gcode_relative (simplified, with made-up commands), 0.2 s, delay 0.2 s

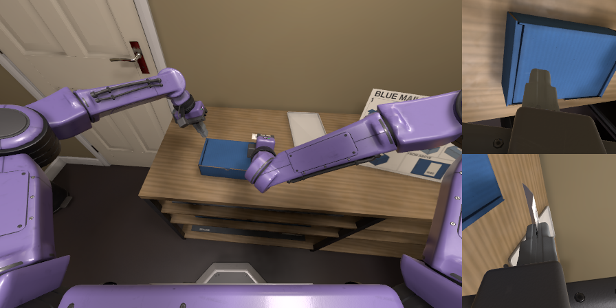R 524 -108 187, 89 -14 -44, 43 -7 90, 0. L 596 101 151, -1 -35 -94, -10 -93 35, 0. Base. Head 0 52. Camera 126 0 621, 62 0 -79, 0 -100 0

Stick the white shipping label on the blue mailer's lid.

T1 G91 G1 X-4.1 Y41.7 Z-16.0 A-0.9 B-6.3 C1.1 S0.0
